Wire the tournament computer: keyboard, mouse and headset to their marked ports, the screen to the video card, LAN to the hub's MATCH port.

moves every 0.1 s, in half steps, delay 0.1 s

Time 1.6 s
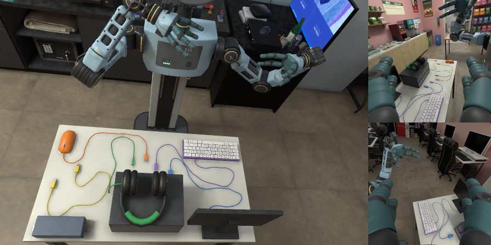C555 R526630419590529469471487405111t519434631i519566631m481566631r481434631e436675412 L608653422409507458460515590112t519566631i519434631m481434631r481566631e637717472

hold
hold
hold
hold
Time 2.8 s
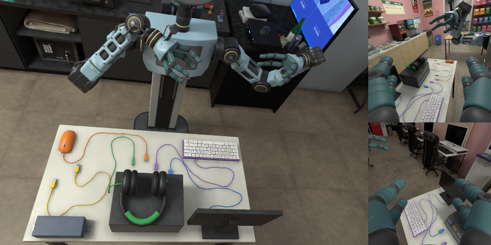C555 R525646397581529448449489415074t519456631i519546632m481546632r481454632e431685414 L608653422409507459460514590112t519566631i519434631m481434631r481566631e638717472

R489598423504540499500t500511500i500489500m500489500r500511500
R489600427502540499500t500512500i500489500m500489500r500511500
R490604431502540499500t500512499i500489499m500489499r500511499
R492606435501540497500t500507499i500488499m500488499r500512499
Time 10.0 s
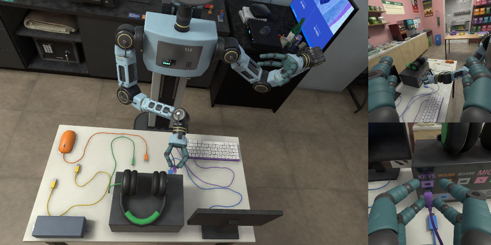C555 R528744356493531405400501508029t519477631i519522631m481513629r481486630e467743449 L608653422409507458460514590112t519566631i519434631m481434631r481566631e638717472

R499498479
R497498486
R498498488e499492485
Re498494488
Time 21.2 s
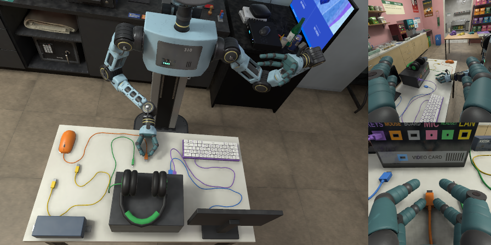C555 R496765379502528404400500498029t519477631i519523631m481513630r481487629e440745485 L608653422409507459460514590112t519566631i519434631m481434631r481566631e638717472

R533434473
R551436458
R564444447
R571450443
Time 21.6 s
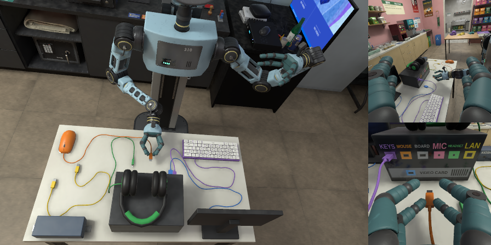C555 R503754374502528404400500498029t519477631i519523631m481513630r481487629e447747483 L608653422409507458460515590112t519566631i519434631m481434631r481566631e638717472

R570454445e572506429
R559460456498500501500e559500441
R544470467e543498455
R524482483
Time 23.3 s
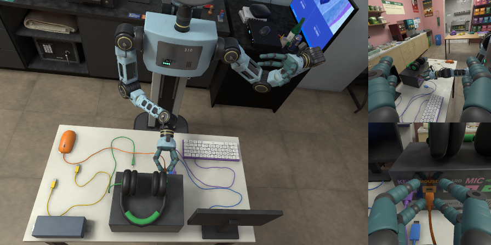C555 R517745352502529404400501499029t519477631i519523631m481513630r481487629e466747461 L608653422409507458460514590112t519566631i519434631m481434631r481566631e638717472

R499498490
hold
hold
hold
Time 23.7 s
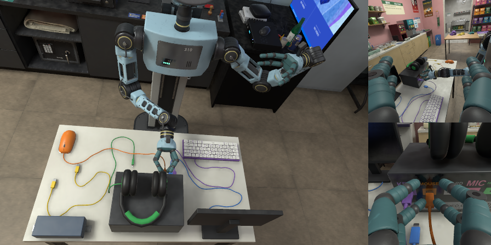C555 R517745351502529404400501498029t519477631i519523631m481513629r481487629e467747460 L608653422409507459460515590112t519566631i519434631m481434631r481566631e638717472

R497500497496500499500
R497502497489500500500
R498502494489500500500
R499502492491500499500e492498494
R499502490494500500500e494498489
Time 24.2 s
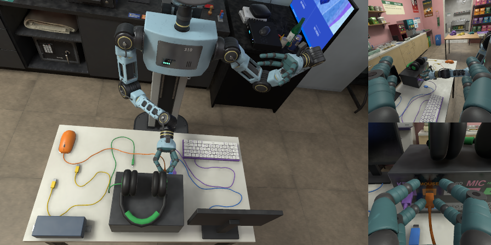C555 R517745351502525403400501498029t519477631i519523631m481513629r481487629e467747460 L608653422409507459460515590112t519566631i519434631m481434631r481566631e638717472

R497500486
R498502484
R498502482
hold
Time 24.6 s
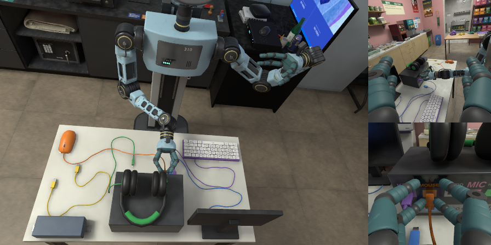C555 R517745350502523403400500498029t519477631i519523631m481513629r481487629e466747459 L608653423409507458460515590112t519566631i519434631m481434631r481566631e638717472

hold
hold
R497500497m500482491r500518491
R497500503m500494498r500506498
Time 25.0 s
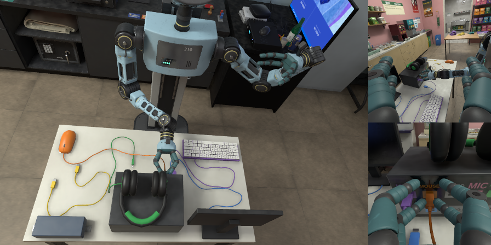C555 R517745350502523403400500498029t519477631i519523631m481513629r481487629e466747459 L608653423409507458460515590112t519566631i519434631m481434631r481566631e638717472

Rt500499500i500501500m500501500r500499500
R498500505t500496500i500504500m500503500r500497500
R497498522t500498500i500502500m500503500
R497494544
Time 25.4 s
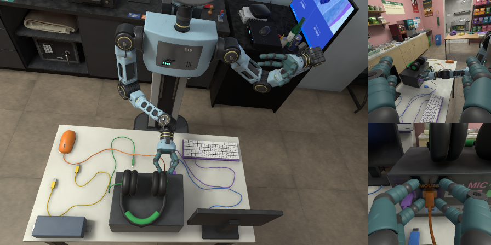C555 R517745350502523403400500498033t519475631i519525631m481516630r481484629e466747459 L608653422409507459460514590112t519566631i519434631m481434631r481566631e638717472

R493490564
R485490576m500506501r500494501
R457492571502500499500m500507501r500493502e454506555
R426496560504500499500r500493502e432500552
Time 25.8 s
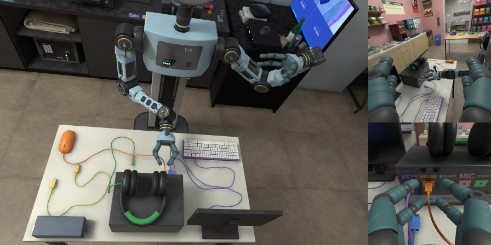C555 R516744361502523403400501498034t519475631i519525631m481519630r481482630e463748467 L608653422409507459460515590112t519566631i519434631m481434631r481566631e638717472

R402500546504500501500m500504501e414494550
R391502539504500501500e407486550
R386504537r500498500e404478551
R388508536503502501500e404468551
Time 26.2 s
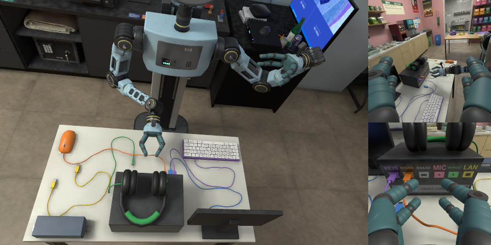C555 R499744370503525403400501497034t519475631i519525631m481524631r481476631e449748477 L608653422409507459460514590112t519566631i519434631m481434631r481566631e638717472

R403526532503502501500
R424548525
R452558515
R477554508
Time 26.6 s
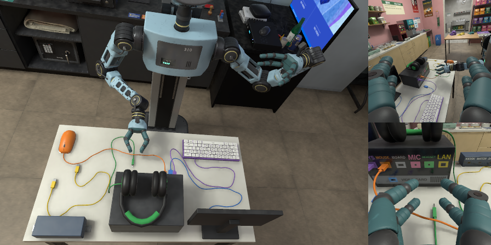C555 R483750375503527404400500497034t519475631i519525631m481524631r481475631e434742486 L608653422409507459460515590112t519566631i519434631m481434631r481566631e637717472

R492536503502500499500e513502519
Re512504509
hold
hold
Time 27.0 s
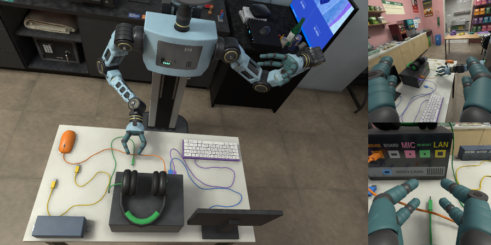C555 R481756375503528404400501497034t519475631i519525631m481524631r481475631e435741490 L608653422409507459460514590112t519566631i519434631m481434631r481566631e638717472

hold
R497518492
R496534484499502503500e527510499
R498546482e543514506
R499544485e552514513
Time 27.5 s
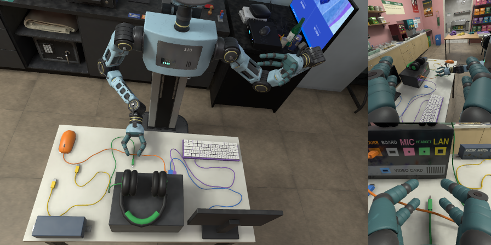C555 R481758374502527404400500498034t519475631i519525631m481524631r481475631e437742490 L608653422409507458460515590112t519566631i519434631m481434631r481566631e638717472

R500538494e546510515
R497530499e535508515
R497518503e520504510
Re508502506
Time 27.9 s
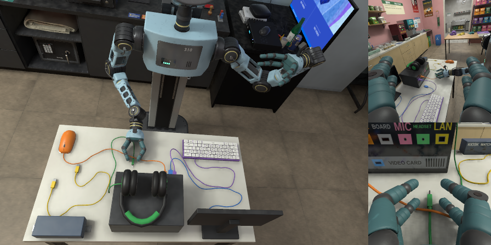C555 R481766372502527404400499498034t519475631i519525631m481524631r481475631e445744492 L608653422409507458460514590112t519566631i519434631m481434631r481566631e637717472

hold
R498502501m500501500
hold
R498502501503500501500
R497500499506500500500
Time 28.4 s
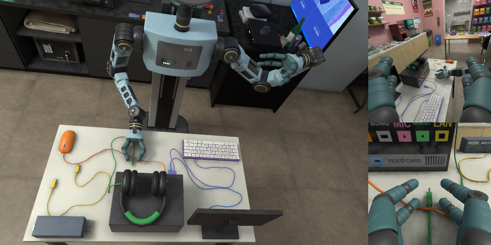C555 R481767372502527404400500498034t519475631i519525631m481525631r481475631e446745493 L608653422409507459460515590112t519566631i519434631m481434631r481566631e638717472

R497498499513500500500
R497496497520500497500r500501500
R498494494527500497500
R499494496527500497500
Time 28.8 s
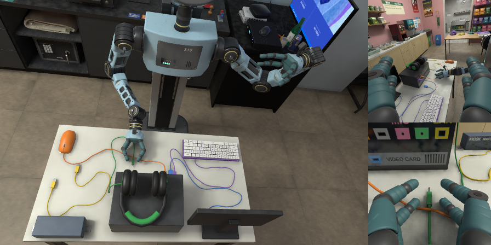C555 R481766371501534406400500499034t519475631i519525631m481525631r481475631e443745490 L608653422409507459460515590112t519566631i519434631m481434631r481566631e638717472

R499494498521500499500
R498496501513500500500
hold
hold
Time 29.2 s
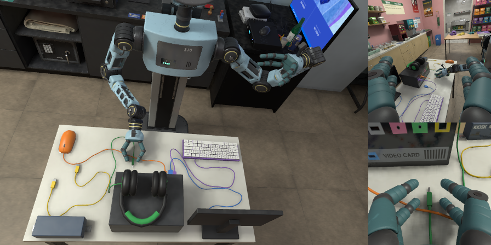C555 R481766371502546411400502499034t519475631i519525631m481525631r481475631e439745484 L608653422409507459460514590112t519566631i519434631m481434631r481566631e638717472

hold
Rt500502500i500498500m500492500r500508500
Rm500478495r500521495
Rt500502500i500498500m500475491r500525491
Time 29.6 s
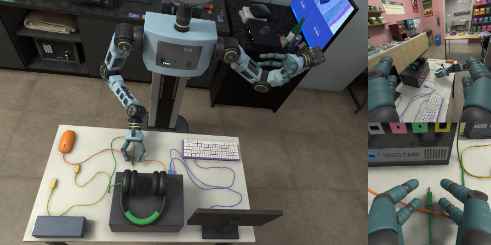C555 R481766371502547412400502499032t519476631i519524631m481522631r481479631e439745484 L608653422409507459460514590112t519566631i519434631m481434631r481566631e638717472

Rm500476489r500524489
Rm500477487r500523487
Rm500478486r500522486
Rm500478485r500522485
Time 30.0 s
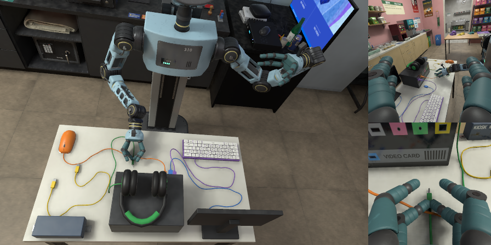C555 R481765371502546411400502499029t519477631i519523631m481506626r481494626e439744484 L608653422409507459460515590112t519566631i519434631m481434631r481566631e638717472

hold
hold
Rm500479485r500521485
R499496503t500502499i500497499m500508504r500492504
R498482505t500506498i500491497m500502502r500498502
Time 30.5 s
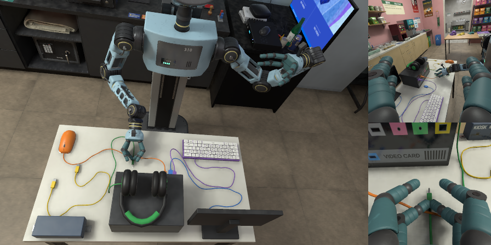C555 R481765371502546411400502499029t519477631i519523631m481506626r481494626e439745484 L608653422409507459460515590112t519566631i519434631m481434631r481566631e638717472

R499468509496500499500t500502499i500497499m500507504r500493504
R498458513487498500500t500501501i500499501m500511503r500489503e490492514
R498464518481498500500
R497472520475496501500
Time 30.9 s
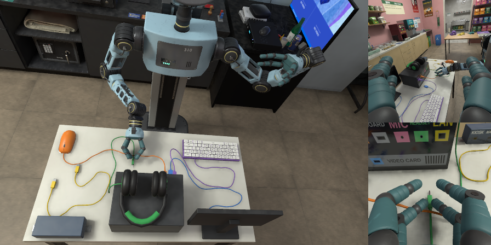C555 R481761372502544410400502499021t519481630i519518630m481512630r481488629e439744485 L608653422409507459460514590112t519566631i519434631m481434631r481566631e638717472

R496484518475498501500r500497501
R499490515479498501500
R500496511485498501500
hold
